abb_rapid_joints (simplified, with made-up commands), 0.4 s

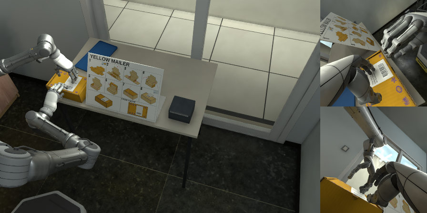R joints 40 12 -74 103 123 81 -93, 600 123 903, 87 14 -47, 47 2 88, 32, tips 15 27 135, 25 75 135, 7 75 135, -11 75 131. L joints 50 34 -38 85 69 -86 -32, 691 180 892, -6 24 -97, -24 94 25, 68, tips 12 -13 134, 25 -99 135, 7 -96 137, -12 -89 131. Torso joints 751. Base. Camera -37 -855 2090, 53 30 -79, 49 -87 -1
T_ROB_R: MoveAbsJ [39.8,12.3,-73.7,103.0,122.7,81.2,-92.6], v10, fine, tool0;
T_ROB_R: g_MoveTo 32.2;
T_ROB_R: Set_thumb [14.6,26.6,134.6];
T_ROB_R: Set_index [25.2,74.9,135.4];
T_ROB_R: Set_middle [6.7,75.1,135.4];
T_ROB_R: Set_ring [-11.5,75.5,131.0];
T_ROB_L: MoveAbsJ [50.2,34.5,-37.7,85.4,69.2,-85.5,-31.6], v10, fine, tool0;
T_ROB_L: g_MoveTo 68.2;
T_ROB_L: Set_thumb [12.4,-13.0,134.0];
T_ROB_L: Set_index [25.4,-99.0,135.3];
T_ROB_L: Set_middle [6.6,-95.9,137.5];
T_ROB_L: Set_ring [-11.5,-89.3,131.1];
Set_torso [750.5];
Set_base [0.0,0.0,0.0];

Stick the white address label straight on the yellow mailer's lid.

T_ROB_R: MoveAbsJ [38.6,21.9,-73.3,114.3,124.2,82.2,-93.6], v200, fine, tool0;
T_ROB_R: g_MoveTo 59.2;
T_ROB_R: Set_thumb [12.0,13.3,133.6];
T_ROB_R: Set_index [25.2,88.6,135.4];
T_ROB_R: Set_middle [6.7,88.8,135.6];
T_ROB_R: Set_ring [-11.5,89.2,131.1];
T_ROB_L: MoveAbsJ [46.8,36.5,-37.3,95.2,68.1,-87.5,-25.2], v100, fine, tool0;
T_ROB_L: g_MoveTo 59.7;
T_ROB_L: Set_thumb [12.6,-13.5,134.0];
T_ROB_L: Set_index [24.4,-88.7,135.3];
T_ROB_L: Set_middle [6.6,-89.4,135.4];
Set_base [0.0,-0.1,0.0];
